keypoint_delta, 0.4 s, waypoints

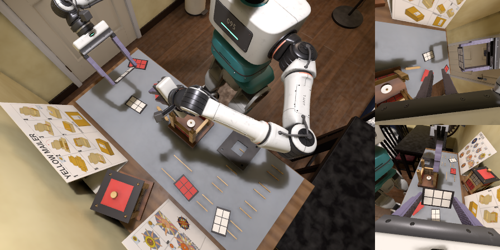R -252 618 433, 53 71 -47, -66 0 -75, 99. L -126 636 348, -53 71 47, -53 -71 47, 28. Base. Camera 894, -1 94 34, 100 1 0

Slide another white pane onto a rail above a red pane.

R542493492487502469480502502 L488499491518503517513502511
